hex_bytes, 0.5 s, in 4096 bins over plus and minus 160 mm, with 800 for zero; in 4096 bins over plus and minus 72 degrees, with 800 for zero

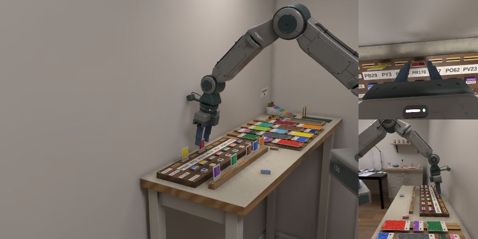R 76 447 1394, -18 98 12, 57 0 82, 47. Base. Camera 491, -1 25 97, 100 2 0

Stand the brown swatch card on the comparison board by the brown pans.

6E782461D8017F280091A800800800
